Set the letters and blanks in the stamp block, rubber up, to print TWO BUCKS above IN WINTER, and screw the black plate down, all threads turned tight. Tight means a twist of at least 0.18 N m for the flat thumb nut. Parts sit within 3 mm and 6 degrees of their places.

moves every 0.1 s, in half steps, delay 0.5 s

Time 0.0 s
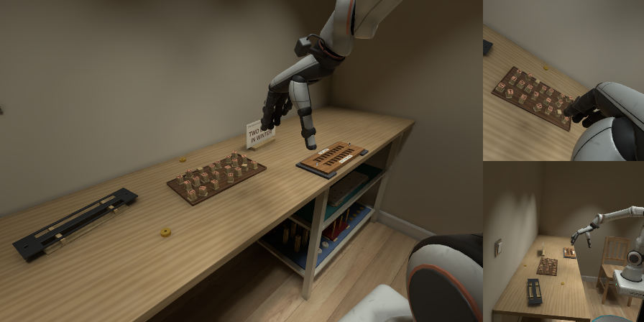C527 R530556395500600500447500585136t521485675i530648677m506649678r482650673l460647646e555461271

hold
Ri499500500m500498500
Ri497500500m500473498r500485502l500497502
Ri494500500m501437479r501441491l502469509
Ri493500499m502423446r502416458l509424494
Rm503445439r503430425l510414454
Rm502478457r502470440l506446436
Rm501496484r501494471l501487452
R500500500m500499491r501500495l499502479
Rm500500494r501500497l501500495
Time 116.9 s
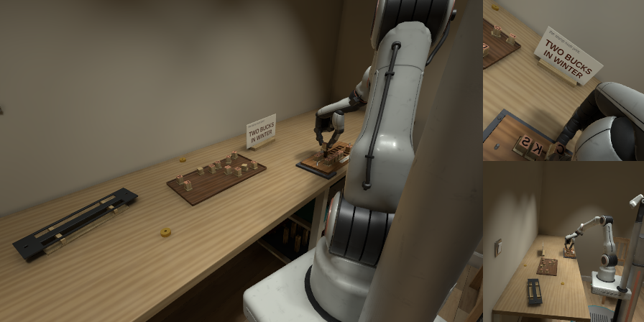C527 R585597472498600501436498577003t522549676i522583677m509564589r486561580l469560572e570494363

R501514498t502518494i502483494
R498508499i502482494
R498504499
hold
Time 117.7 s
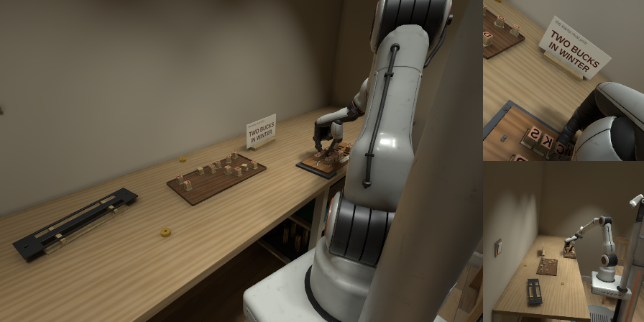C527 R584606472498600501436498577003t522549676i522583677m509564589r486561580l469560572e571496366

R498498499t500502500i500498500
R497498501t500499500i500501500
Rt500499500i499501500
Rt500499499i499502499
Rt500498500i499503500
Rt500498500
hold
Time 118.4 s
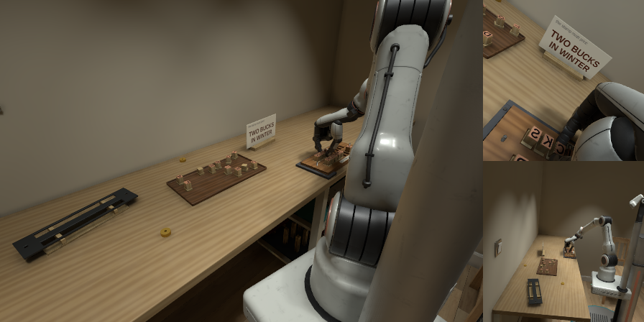C527 R584606472498600501436498577004t522548676i523584678m509564589r486561580l469560572e571496366

R499492497t500499500i500502500m500500503r500497504l500499502
R499480497t500499500m500498510r500497509l501497508
R492468498500498500500t500495500i500505500m500499507l501498505
R475460492498494499500t500490500i499509500m500499510l501498508
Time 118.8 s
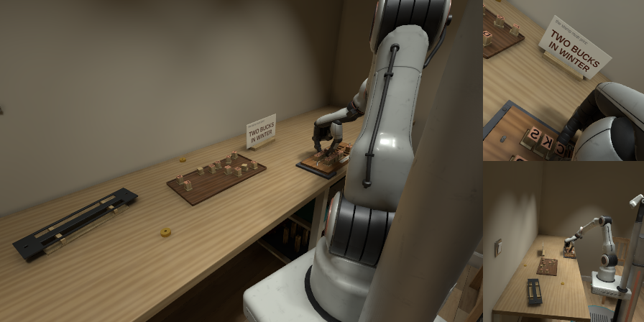C527 R584606472498600501436498577008t522546676i522587678m509564589r486561580l469560572e571496366

R452460487498492499500m500500508r500500503l501499506
R426468483500488500500r500500503
R410480478500484500500r500500503
R405490477500482500500t500499501m499500502r500500503
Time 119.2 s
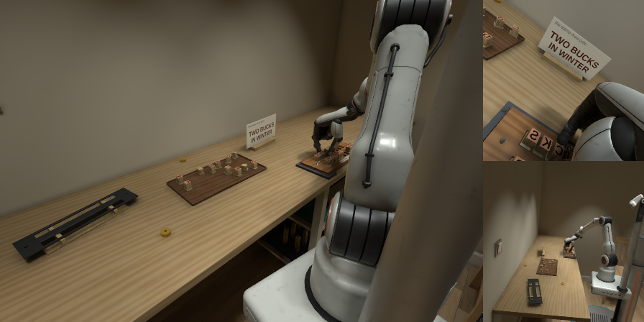C527 R584604472498600501436498577010t521544676i522589678m509563593r486558584l469558575e571496366

R408496478500484500500l500500501
R406500479498484499500
R406500479497484501500
R404498479499482502500
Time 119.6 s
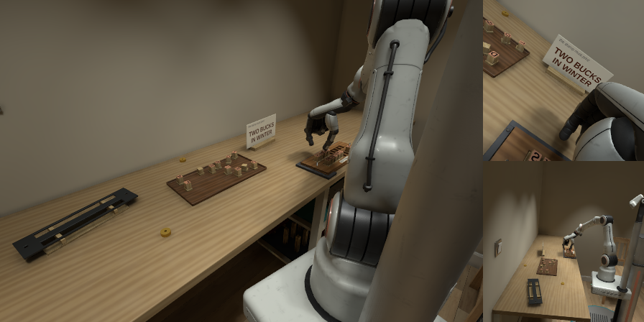C527 R572596470498600501430498571024t521535676i521598678m509562604r486558591l470556584e564492359

R405498477499482502500
R405500477499484502500
R406502479499484502500
R404510479499482502500
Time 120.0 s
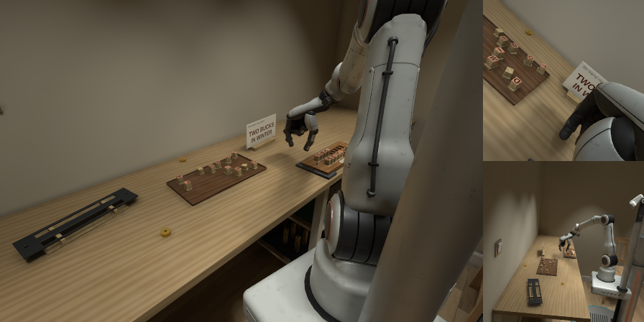C527 R551596465500600500421500562025t521534677i521599678m509562605r486558593l469556585e559491356

R407520477499484502500
R410524478501484503500
R424520483501486503500
R445514487499490502500
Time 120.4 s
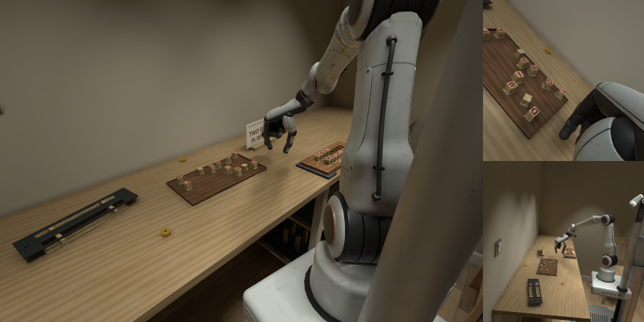C527 R530596460500600500414500551025t521534677i521599678m509562605r486558593l469556585e555490354

R471506493
R490502497
R499500497501500503500
hold
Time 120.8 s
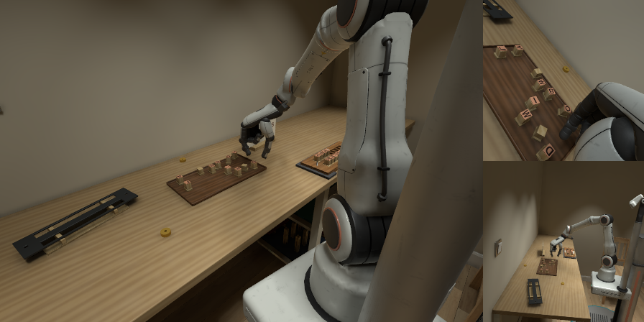C527 R512599456501600500409501541025t521534677i521599678m509562605r486558593l469556585e552490355

hold
R502498501
Rt500502500i500499500
R499504496t500508500i500493500
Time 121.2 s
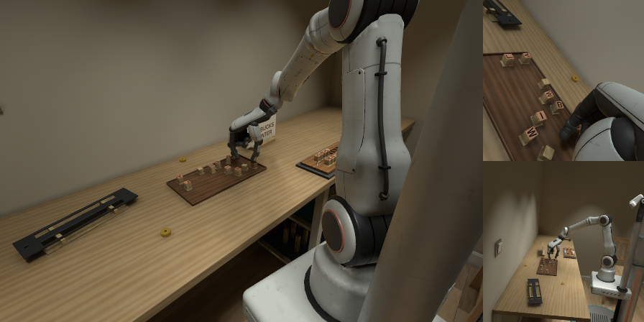C527 R504602455501600499407501537025t521534677i521599678m509562605r486558593l469556585e550491357

R498512493t500513500i500489500
R498518493t500512500i501488500
R499520496t500502499i500498499l501500500
R501520496t501512497i502488497m500500497r500500498l501500498
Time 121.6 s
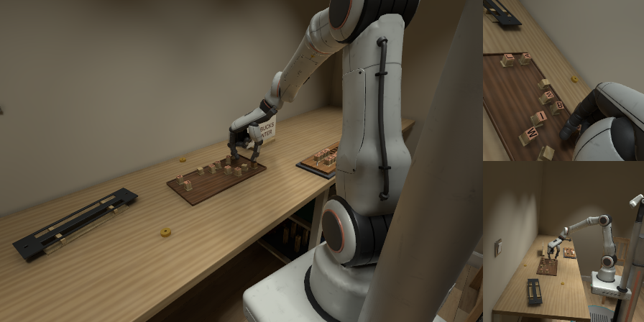C527 R504602455500600500407500536025t521534677i521599678m509562605r486558593l469556585e550491357

R501518498t500502500i501497500m499500500r500500501l501500500
R501514498t501508498i502493498m499500498r500500499l500500499
R501512498t500502499i500498499m500500497r500500498l500500498
R501510498t501506499i500495499r500500497l500500497
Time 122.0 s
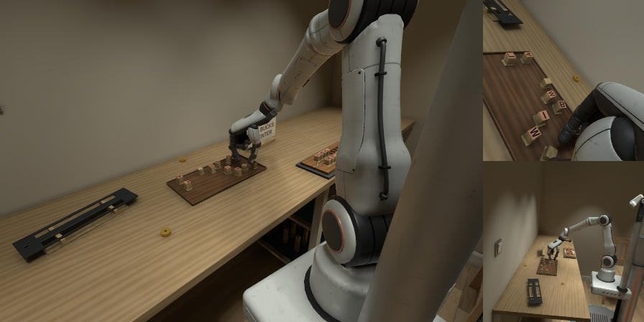C527 R503605454500600499407500536006t521547677i522588678m509562606r486558593l469556585e550491357

Rt500507498m501500497r500500497l500500497
R501502498t501508498i500493499m501500498r500501497l500501498
R501498498t501509498i501492498m500500498l500501498
R501490498t501510498i501490497m500500497r499501498
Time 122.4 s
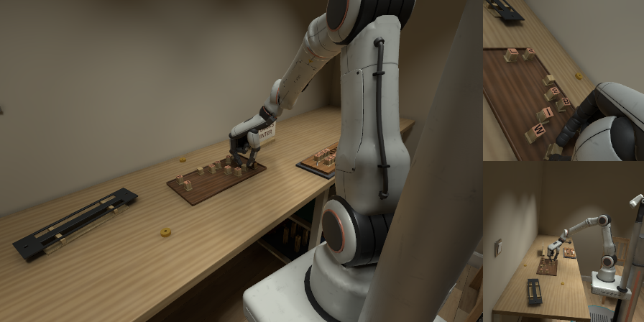C527 R503608454500600500407500537003t522549676i524585677m508562604r486557593l470556584e550491358

R504478499t501511497i501489497m500500497r499500498l501500498
R518462503500502500500t501512496i501488496m500500497r500501497l501500498
R537450507500504500500t502514496i502487496m500500497r500501497l501501497
R564446516500508500500i503486496m500500496r500501497l500501497
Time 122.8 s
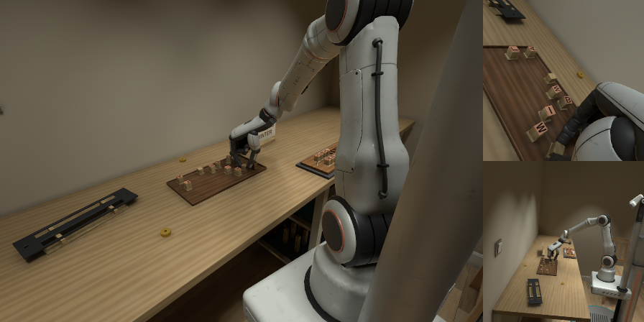C527 R503609454500600500407500537003t521549676i523585678m509562600r486558589l470556581e550492359

R586452520500512500500i502487496m500500496r500501496l500501497
R600466523500514500500t501512496i501488496m500500496l500501497
R600484523498514499500t501510497i501490497m500501496r500501497l500501497
R601496525498514499500t501509497i501491497r499502498
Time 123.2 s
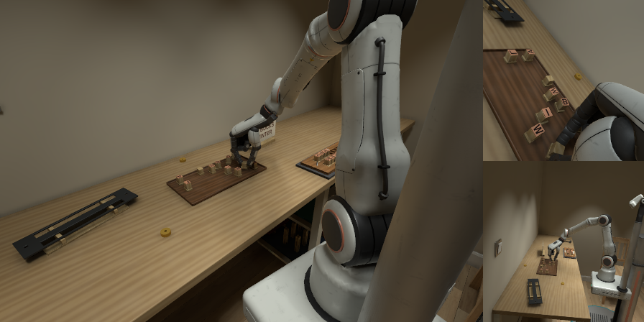C527 R505605454500600500407500537003t521549676i522584678m509562597r486558586l470557578e550491357

R603500526500514500500t501509498m500501498r499502498
R601500525501512498500
R602500523501512498500t501510497
R600502523501514498500
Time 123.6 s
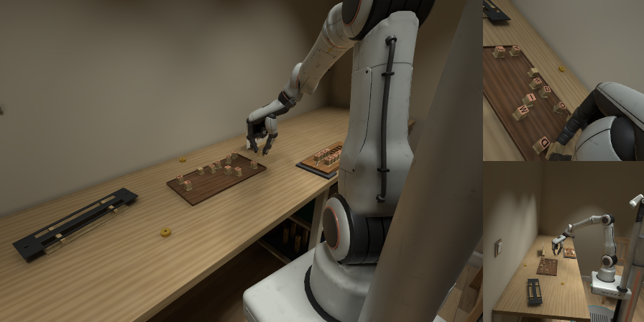C527 R521595458499600501410499544003t521550676i522584678m509563593r486559582l469558575e554490353

R600500523499514497500
R601500525499514497500i502490497
R599500525501512498500t501511497i502489497
R598498522501512498500t501512497
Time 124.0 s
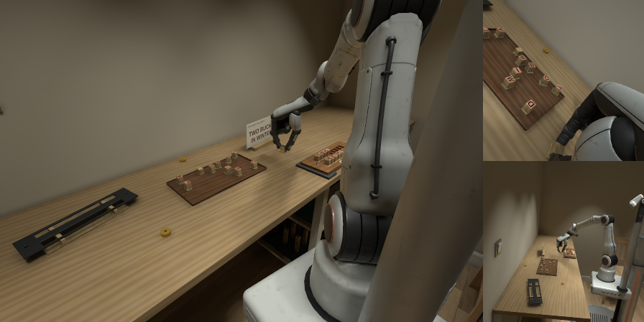C527 R544594464498600500415498553004t521549677i522584678m509564589r485561580l469559573e559491356

R600498523501514498500i501488496
R599500525503514499500t501511497i501489496
R597502524502514501500t501510497i501490497
R593508523500512500500t501509497i501491497
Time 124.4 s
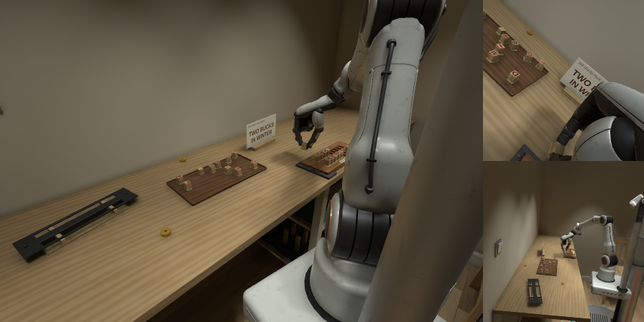C527 R569594470498600500422498563004t521549676i523584678m509564589r485561580l469559573e567494363

R592516522501512498500
R571516516501510498500
R543510509501506498500t501512497i502489497
R520504504t501514496i502487496
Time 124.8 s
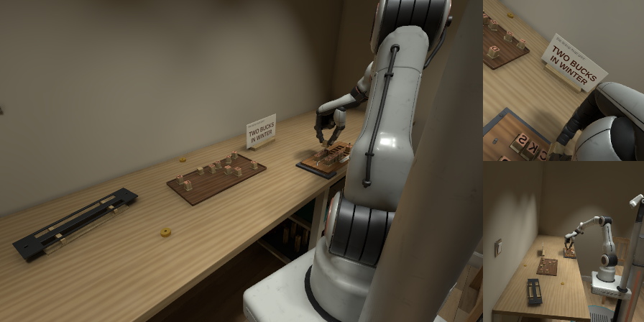C527 R588594475498600501428498569003t521549676i522584678m509564589r485561580l469559573e573497368

Rt501515496i502486496
Rt501513497i502487496
Rt502512497
R498498499501502498500t502510497i502489496
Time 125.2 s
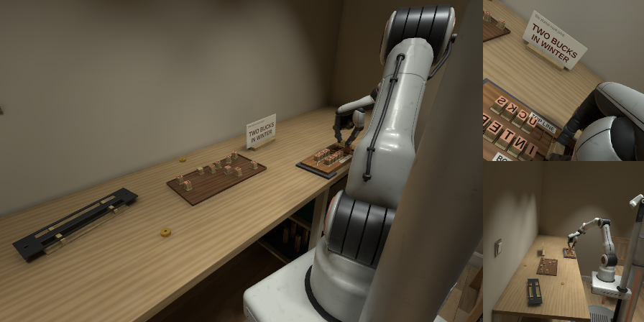C527 R607597479497600500434497575004t521549676i522584678m509564589r485561580l469559573e582503374

Rt501508497i501491497
R499504497t501506498i501493498
R499516497t501508498
R499526497498498499500t501512497i502489497
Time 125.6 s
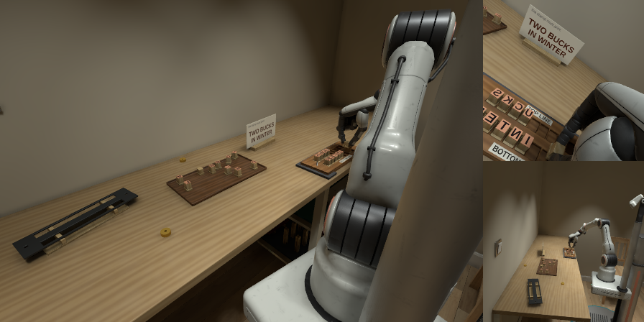C527 R610598480498600501435498576003t521550676i522584678m509564589r485561580l469559573e583504375

R499530497t501513496i502488496
R498526499t501512497
R498518499t501511497i501489496
R499512497i501489497
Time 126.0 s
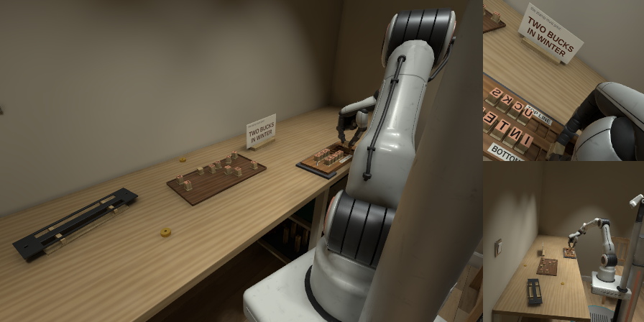C527 R610599480498600501436498577004t521549676i522584678m509564589r485561580l469559573e583504375

R501510498t501511497i501490497
R500508500t501512497i502489497
Rt501511497i502490497
Rt501510497
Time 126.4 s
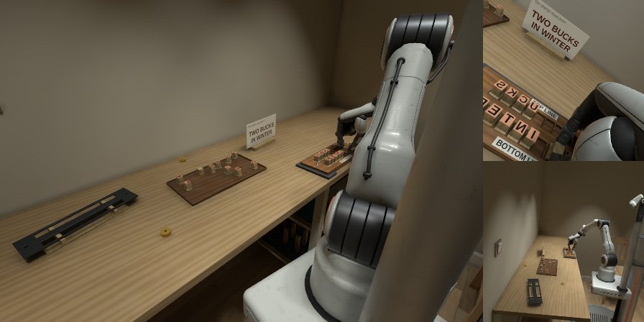C527 R610605480498600500435499576003t521549676i523584678m509564589r485561580l469559573e584506377

R499502497t501509497i501491497
hold
R498500499t500505499i500495499
Rt500501500i500499500
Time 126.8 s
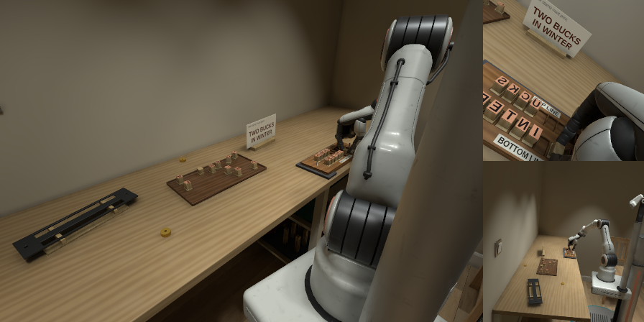C527 R610607480498600500435499576004t521549676i522584678m509564589r485561580l469559573e584506377

R498498499t500499500i500501500
Rt500499500i500502500
Rt500498500i500502500
Rt500498500i500503500
Rt500497500
Rt500497500i500501500
R498494499
R499480497t501498500
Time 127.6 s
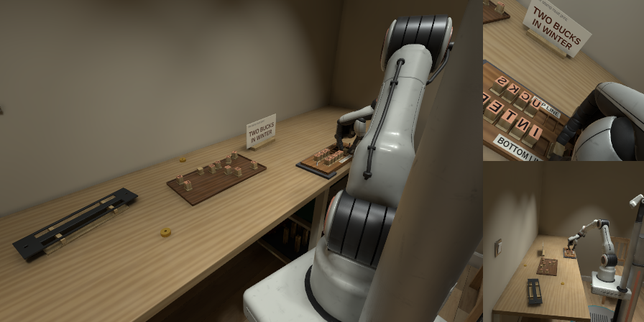C527 R610607480498600500435499576006t521547677i522586678m509564589r485561580l469559573e584506377

R489466496t500495500i499504500m500498504r500498503l501498503
R471460493t500490500i499510500m500497506r500496505l501497504
R445460487t500492500m500499510r501497509l500498507
R420462481500502500500t500495500r501499508l500499505
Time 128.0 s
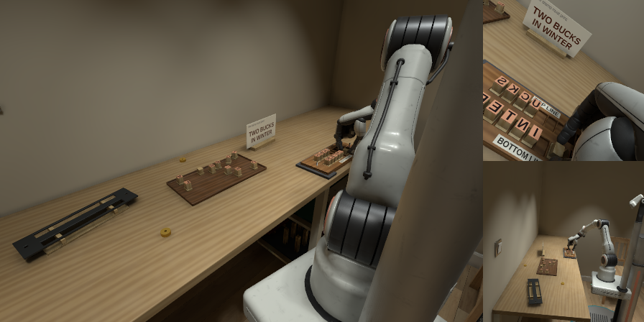C527 R610607480498600500435499576010t521545676i522588678m509564589r485561580l469559573e584506377

R404472479m500500504r500500506l501500503
R395484476m499500503l501500502
R395494476m499500503r499500503l501500502
R396498476500500500500m500500503l500500502
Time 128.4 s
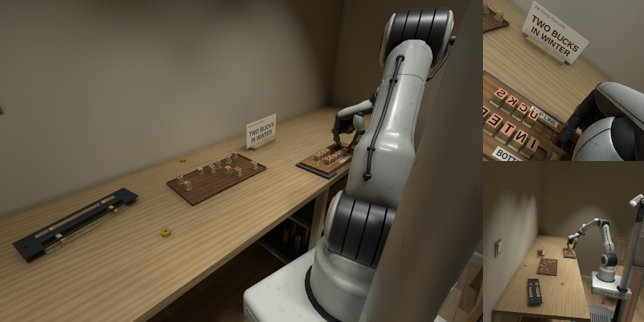C527 R606600479499600500435499576020t521537676i522595678m509561594r486558584l469557576e582503375

R394498477m500500503r500500502l500500503
R394498476m500500503
R394498476499502502500
R394498476l501499501
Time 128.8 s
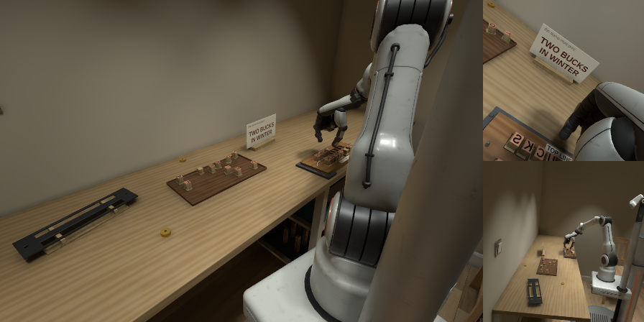C527 R582596474499600500436499577024t521534676i522599678m509561601r486558592l469556581e568494363

R394498477m500501501
R392498477
R394498476
R396498476
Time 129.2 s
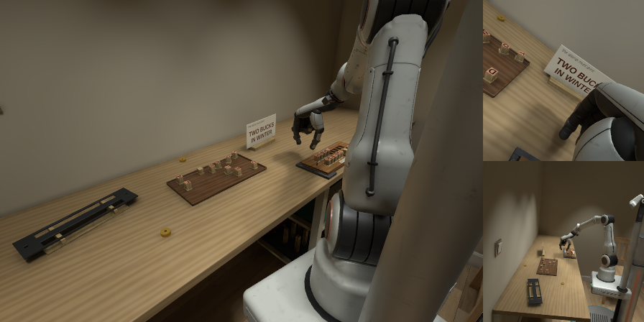C527 R561596470500600500436500577024t521534676i522599678m509561604r486558593l469556584e562491357

R396498478500502500500
R394500476
R394498476
R394498476501500503500
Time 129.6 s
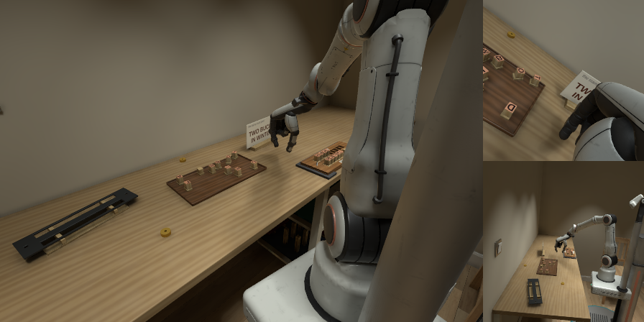C527 R537596465500600500437500578025t521534676i522599678m509562605r486557594l470555585e556489349

R396500478
R394506477
R396512476499502502500
R402518478
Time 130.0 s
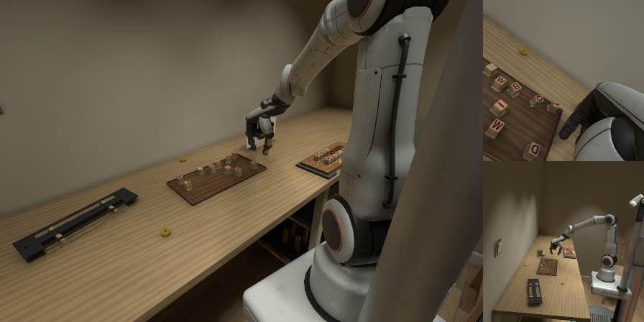C527 R512596459501600499438501578025t521534676i522599678m509562605r486557594l470555585e552488344

R414516482
R440514485501500503500
R465508491
R487502496
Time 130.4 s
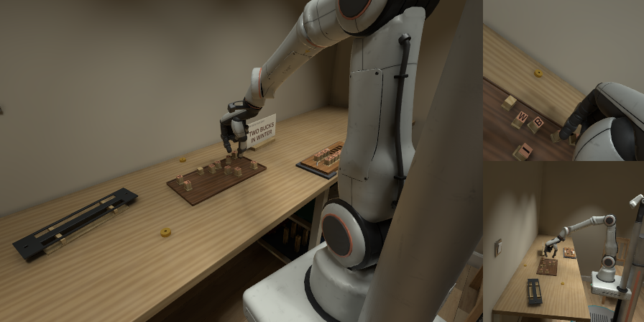C527 R491597455501600499438501578025t521534676i522599678m509562605r486557594l470555585e549488345

hold
hold
hold
R501506498t500504500i500496500
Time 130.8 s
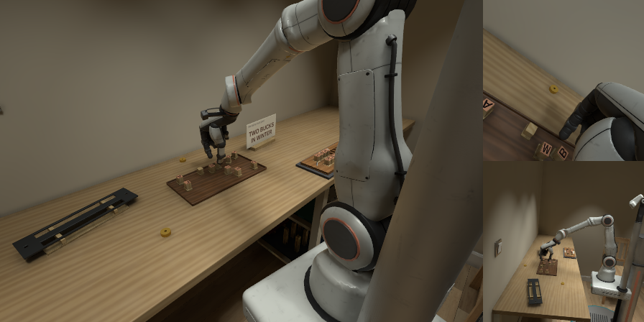C527 R474601451501600499439501579025t521534676i522599678m509562605r486557594l470555585e544489349

R497514495t500510500i500490500
R497520495t500511500i500488500
R499520497t500511500i500489500
R501520498t501506499i501492498m500500499r500500499l500500499
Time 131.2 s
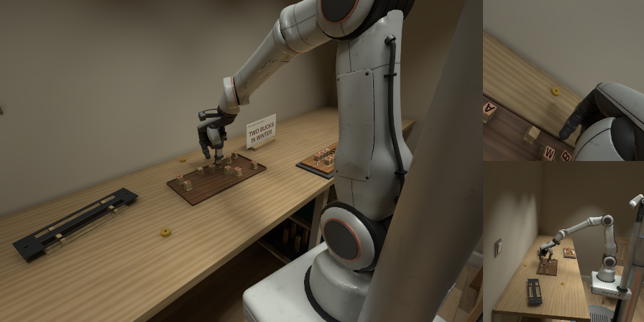C527 R473601451500600500439500579025t521534676i522599678m509562605r486557594l470555585e544489349

R501518498t500499500i500498500m499500500r500499500l500501500
R501512498t500500499i500498500
R501510498t501512497i502489497m500500497r500500498l501500498
Rt502523493i504478492m501500495r500500496l501500496
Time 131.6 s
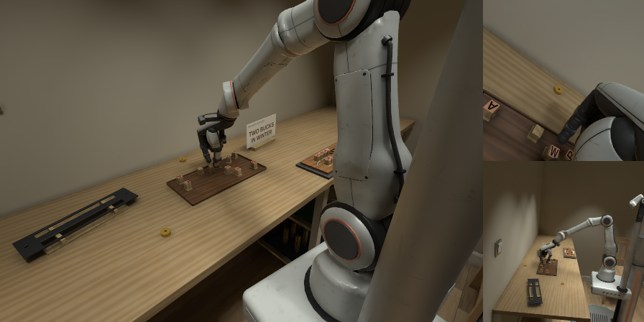C527 R473604451500600500439500579010t521544676i522589678m509562605r486557594l470555585e543490350

Rt502526491i504475489r500500496
Rt502523492i503477491m500500495r500500496l501501496
R503496499t503522493i504479492m500500496r500500496l501501496
R503486499t503521493i503481493m500500496r500501496
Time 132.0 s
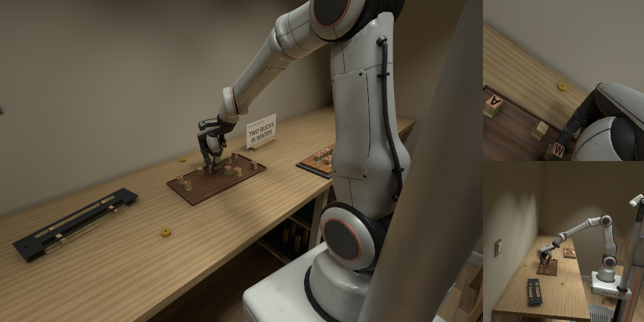C527 R473608451500600500439500579004t522547676i522583678m508562605r486557593l470556584e542490351

R506474500t503520494m500500496r500501496l500501497
R522460505t503518494i503483494m500500496r500501496l500501497
R544450507t503517495i503484495m500500496r500501496l500501497
R572448512t502516495i502485495m500500496r499501497l500501497
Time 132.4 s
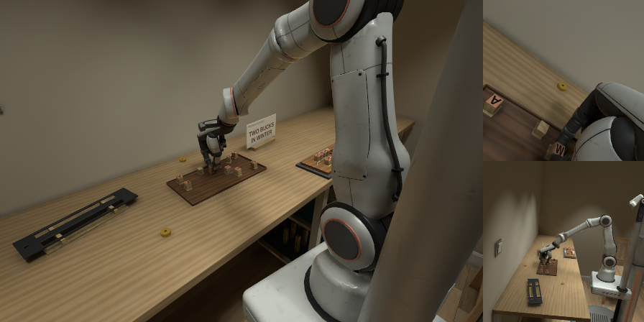C527 R473608451500600500439500579003t521548676i523582677m509562599r486557588l470556579e542490351

R593456516i502485495m500501496r499502498
R601476519500498500500t502514496i502486495r499502498l500501498
R605494520t502513496i502487495m500501498l500501499
R605502518i502488496r500502499
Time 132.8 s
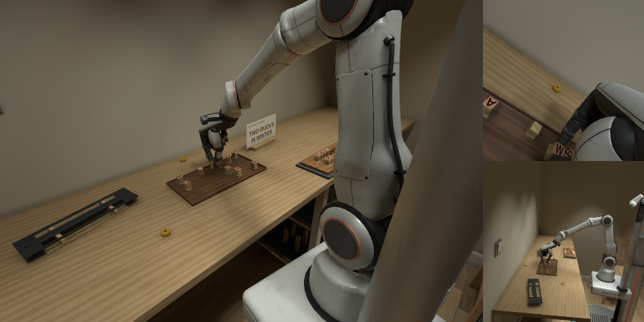C527 R476602451500600500439500579003t521548676i523582677m509563594r486557583l470558575e544489349

R607500521
R605500520t502514496i502486495
R605500520500498500500
R603500518
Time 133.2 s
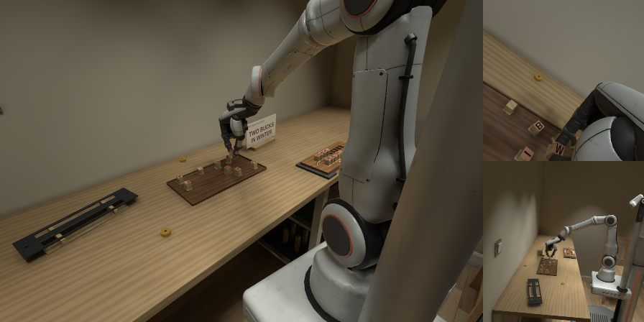C527 R495594455499600501438499578004t521548676i523583678m510564590r486559580l469559572e550488343

R605500518
R603500519499500497500
R603502519t502515496i502485495
R605500520
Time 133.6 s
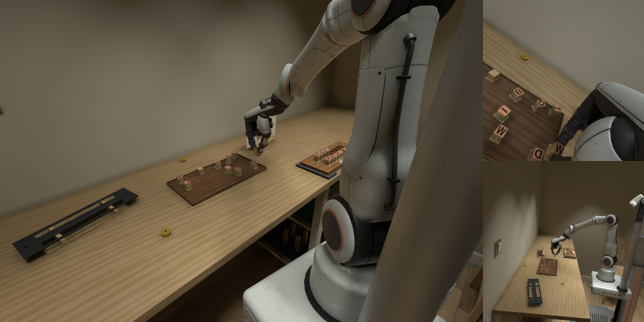C527 R518594459498600501438499578004t522548676i522583678m510564589r486561580l469560572e553488342

R601500519
R603500518501498498500
R603500518t502514496i502486496
R603500519t502513496i502487496
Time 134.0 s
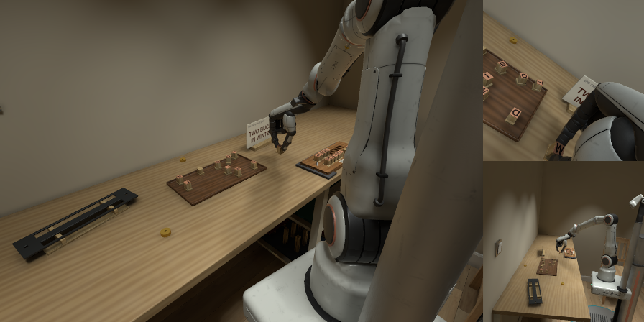C527 R544594464498600501437498578004t522548676i522583677m510564589r486561580l469560572e557489348

R603500519
R601500519t502511497i502489496
R603500518t501510497
R597506518500498500500t501509498i502490497
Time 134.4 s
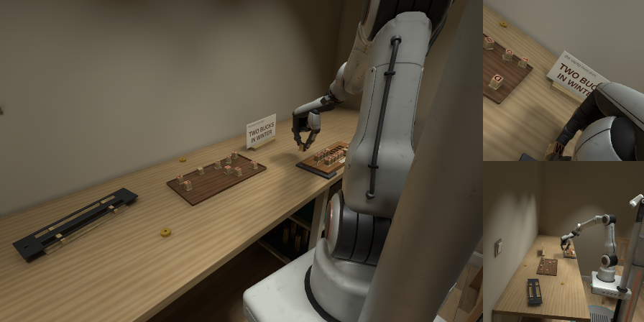C527 R564594468498600501436498577004t522548676i522583678m510564589r486561580l469560572e561490353

R590510515
R568510511t501512497i501488496
R537506507t501511496
R516504503t501510497i501490497
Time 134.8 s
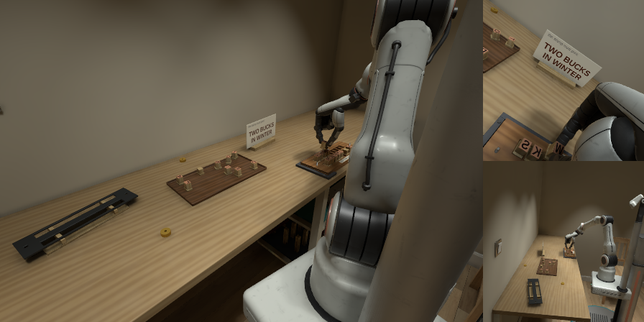C527 R587594472498600501436498577004t522548676i523583678m510564589r486561580l469560572e569494362

hold
Rt501511497i502489496
Rt501512497i502488496
hold
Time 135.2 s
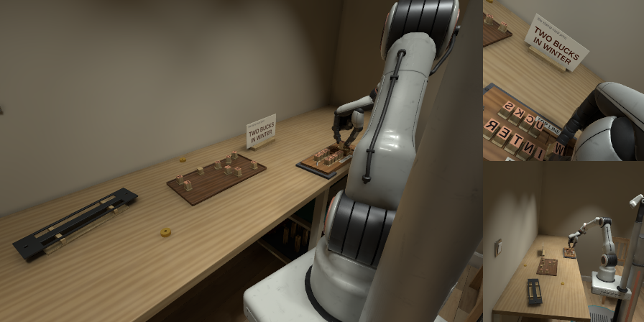C527 R605597476497600501435497576004t522548676i522583678m510564589r486561580l469560572e579500371

Rt502514496i502487496
hold
R495498496t502513496
Rt501512497i502487496
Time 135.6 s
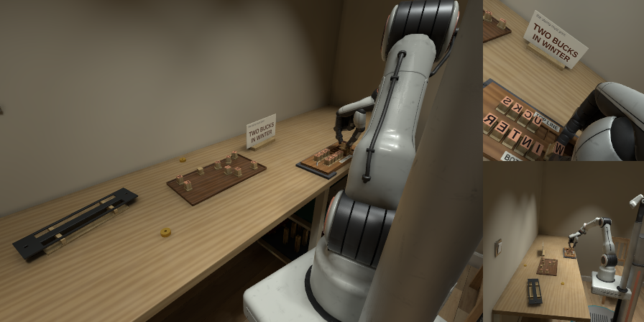C527 R606597476498600501436498576004t522548676i523583678m510564589r486561580l469560572e580500371

Rt501511497i502488496
hold
Rt501511497i501489497
R500504500t501510497
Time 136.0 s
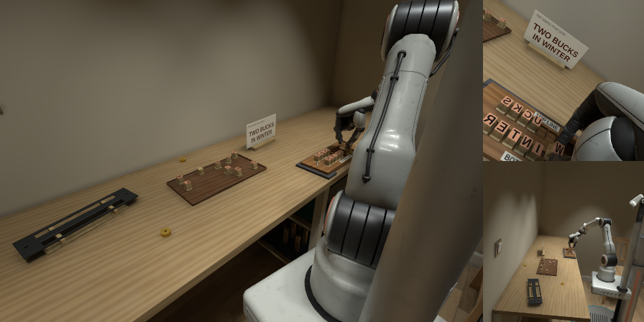C527 R605597476498600501436498576004t522549676i523583678m510564589r486561580l469560572e579500371

R501516503499496497500
R501528503t501509498i502490497
R500530500499496497500t501507498i501492497
R499524497
